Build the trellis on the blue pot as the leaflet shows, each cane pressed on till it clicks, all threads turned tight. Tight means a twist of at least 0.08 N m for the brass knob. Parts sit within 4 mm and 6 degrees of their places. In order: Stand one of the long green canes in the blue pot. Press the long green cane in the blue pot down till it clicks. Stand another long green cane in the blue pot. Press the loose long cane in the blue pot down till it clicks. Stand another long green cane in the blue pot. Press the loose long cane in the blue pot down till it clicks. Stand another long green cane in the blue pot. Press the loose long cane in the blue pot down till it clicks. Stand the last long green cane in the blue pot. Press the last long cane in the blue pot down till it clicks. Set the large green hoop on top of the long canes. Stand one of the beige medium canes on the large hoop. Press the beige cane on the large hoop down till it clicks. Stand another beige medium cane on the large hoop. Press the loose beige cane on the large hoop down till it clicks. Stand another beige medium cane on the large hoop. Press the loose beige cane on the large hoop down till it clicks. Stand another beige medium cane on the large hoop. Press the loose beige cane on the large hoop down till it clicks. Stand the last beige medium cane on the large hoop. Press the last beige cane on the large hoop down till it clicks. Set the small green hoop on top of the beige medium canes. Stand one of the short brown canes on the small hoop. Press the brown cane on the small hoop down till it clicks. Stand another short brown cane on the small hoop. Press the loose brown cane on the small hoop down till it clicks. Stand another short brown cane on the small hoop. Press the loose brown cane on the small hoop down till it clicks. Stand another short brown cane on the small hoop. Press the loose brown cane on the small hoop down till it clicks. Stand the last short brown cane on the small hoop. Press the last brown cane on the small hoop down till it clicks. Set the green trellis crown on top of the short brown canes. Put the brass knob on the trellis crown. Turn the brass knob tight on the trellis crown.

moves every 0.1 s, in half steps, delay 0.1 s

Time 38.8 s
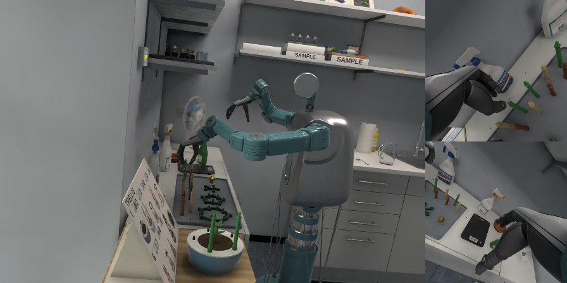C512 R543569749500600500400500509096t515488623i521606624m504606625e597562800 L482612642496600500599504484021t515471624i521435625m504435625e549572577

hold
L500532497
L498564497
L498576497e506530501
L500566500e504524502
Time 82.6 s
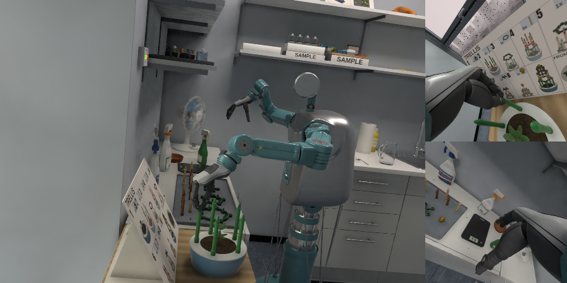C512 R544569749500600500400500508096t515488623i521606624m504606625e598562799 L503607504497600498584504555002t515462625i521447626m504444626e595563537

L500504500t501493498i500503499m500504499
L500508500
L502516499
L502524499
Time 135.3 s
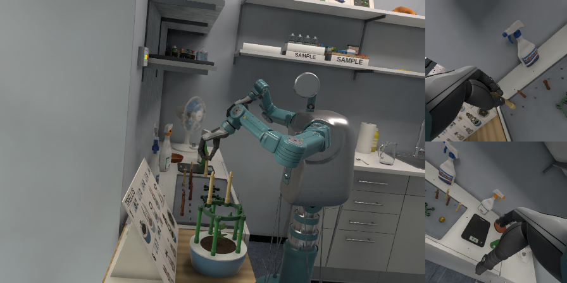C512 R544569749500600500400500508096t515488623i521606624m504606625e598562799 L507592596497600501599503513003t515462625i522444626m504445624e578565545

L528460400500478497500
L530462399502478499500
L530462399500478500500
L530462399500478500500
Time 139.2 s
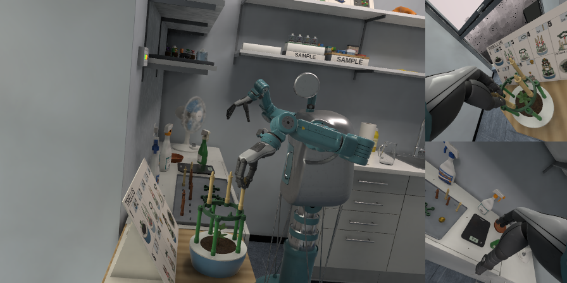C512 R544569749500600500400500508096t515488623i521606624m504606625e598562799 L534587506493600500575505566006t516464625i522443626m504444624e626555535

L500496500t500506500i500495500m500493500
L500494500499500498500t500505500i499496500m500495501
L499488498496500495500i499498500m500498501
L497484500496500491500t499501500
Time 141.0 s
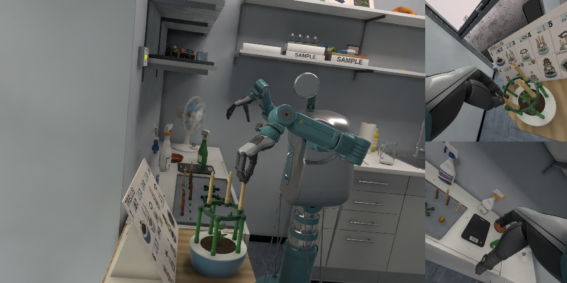C512 R544569749500600500400500508096t515488623i521606624m504606625e598562799 L534582505497600498575504566001t515462625i521445626m503446627e623555534

Lt500495498
Li500499499
L500502500t500496499
L500506500i500501500m500503499
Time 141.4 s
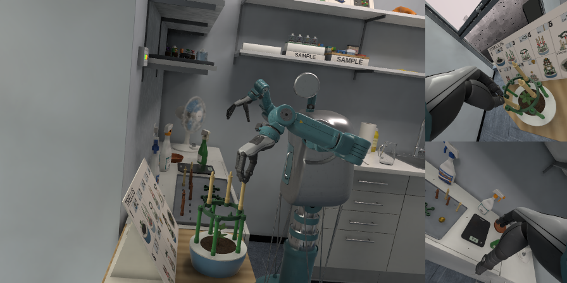C512 R544569749500600500400500508096t515488623i521606624m504606625e598562799 L534582505497600498575504566001t516461624i521445625m504445626e623555534

L502514499
L502520499
L499524498
L499528498
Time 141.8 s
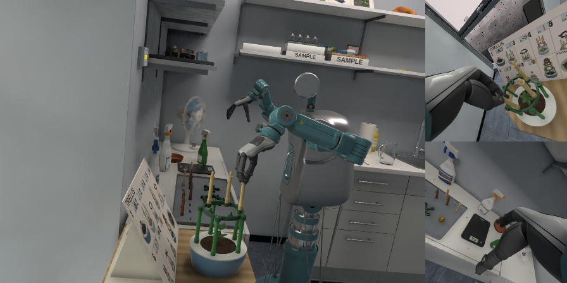C512 R544569749500600500400500508096t515488623i521606624m504606625e598562799 L534583505496600497575505566000t516460624i521444625m504445625e623555534

L500532497
L500532497
L499534496
L498530497
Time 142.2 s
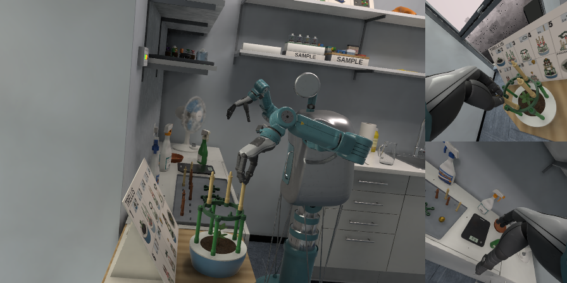C512 R544569750500600500400500508096t515488623i521606624m504606625e598562799 L534583506495600497575506566000t516461624i521445625m504446625e624555534

L498520497
L498512497
L499504498
L499502498
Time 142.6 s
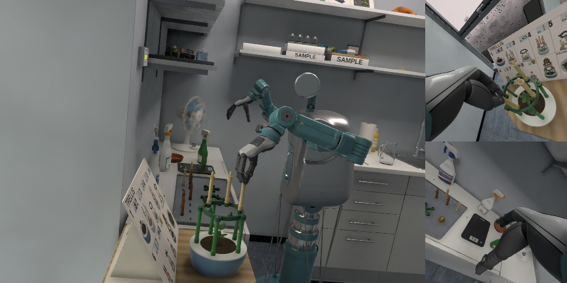C512 R544569749500600500400500508096t515488623i521606624m504606625e598562799 L534583506496600498575504566000t516461624i521445625m504446625e623555534

L499502498
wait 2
Lt500498500m500501500
L499500498t500501500i500501500m500501500
Li500499500m500499500
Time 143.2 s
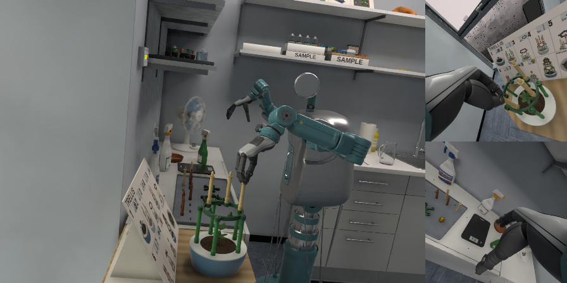C512 R544569749500600500400500508096t515488623i521606624m504606625e598562799 L534583505497600498575504566001t516461624i521445625m504446626e623555534

L500500500t500502500i500498500m500498500
L500498500t500502500i500497500m500496500
Lt500503500i500496500m500496500
L500496500t500508500i500492500m500491500
L500496500
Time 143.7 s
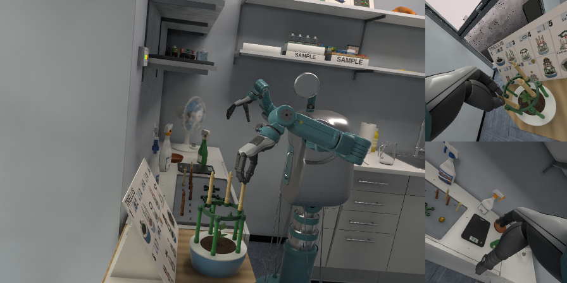C512 R544569749500600500400500508096t515488623i521606624m504606625e598562799 L534582505497600498575504566008t515465624i521441625m504442626e623555534

L498494501
L498490501
L498468504
L495450514500502500500
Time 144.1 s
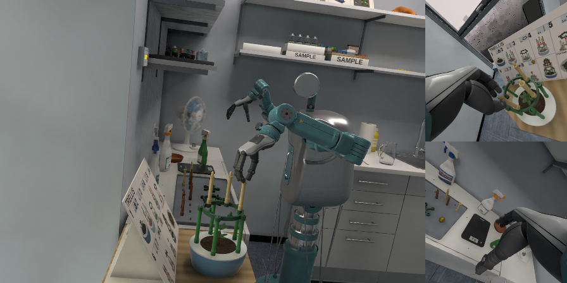C512 R544569749500600500400500508096t515488623i521606624m504606625e598562799 L534581505497600498575504566021t515471624i522435625m504435626e622555534

L487458547500506500500
L475480581500510500500
L469504600499512498500
L468522605500514500500
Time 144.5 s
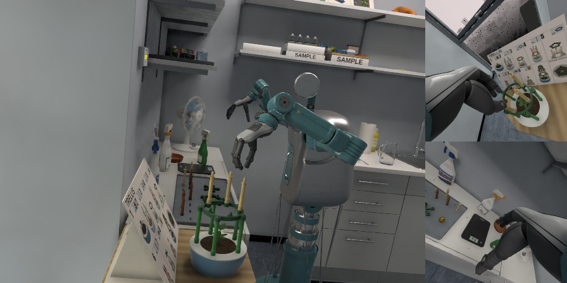C512 R544569749500600500400500508096t515488623i521606624m504606625e598562799 L531573515497600498578504563021t515471624i522435625m504435626e618555534

L468530605500514500500
L468530605500516500500
L466530606502518499500
L466530606502520499500
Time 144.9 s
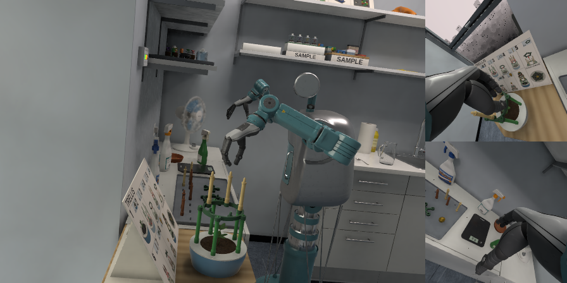C512 R544569749500600500400500508096t515488623i521606624m504606625e598562799 L523579540497600497585504553021t515471624i522435625m504435626e611556534

L467530604500520500500
L467528604501520502500
L468528605503522500500e439514512
L468528605502522499500e435508516
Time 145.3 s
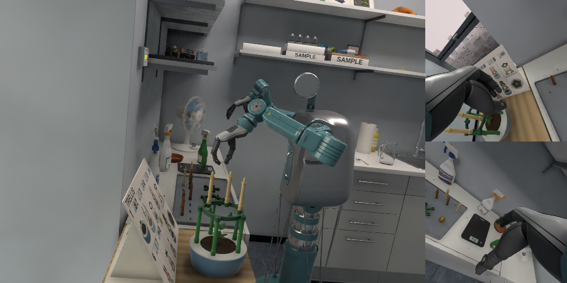C512 R544569749500600500400500508096t515488623i521606624m504606625e598562799 L516585562496600498592504540021t515471624i522435625m504435626e598560536

L468530605500522500500e432512522
L468530605500522500500
L468530605500522500500
L467528604501524502500
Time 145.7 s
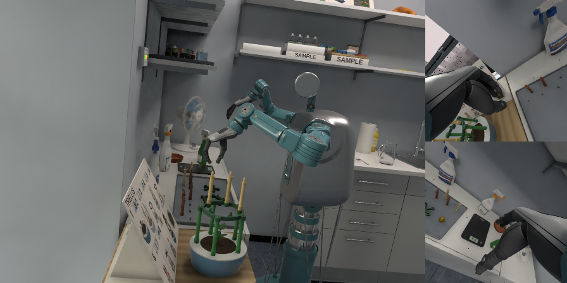C512 R544569749500600500400500508096t515488623i521606624m504606625e598562799 L509592585497600499597503524021t515471624i522435625m504435626e583563542

L467530604501524502500
L467530604500522500500e433516544
L468530605500522500500
L468528605500522500500
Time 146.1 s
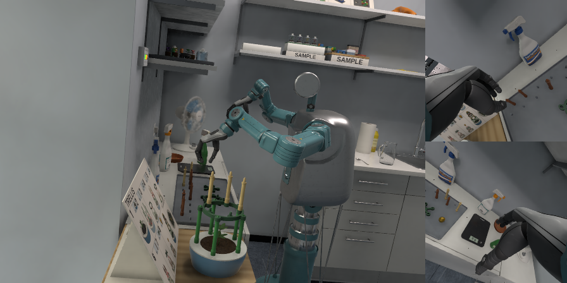C512 R544569749500600500400500508096t515488623i521606624m504606625e598562799 L502598607496600499600504508021t515471624i522435625m504435626e568567552

L468528605500522500500
L470528604501522502500
L467530604501520502500
L467530604500520500500e453514574
